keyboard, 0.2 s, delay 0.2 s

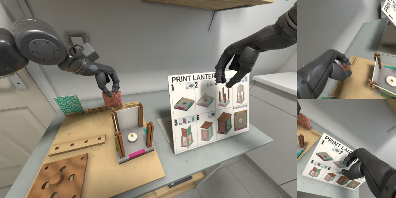R 234 116 269, 0 100 0, -17 0 98, 14, tips 15 32 125, 23 61 125, 6 61 125, -10 41 66, -22 39 60. L -135 210 337, 16 99 7, -37 12 -92, 14, tips 15 -32 125, 24 -61 125, 7 -62 125, -10 -41 66, -21 -39 59. Base. Head -10 21. Camera 397, 3 58 81, 100 -4 0

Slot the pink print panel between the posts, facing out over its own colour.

L> a6 f4 w21 q8 l1 x1
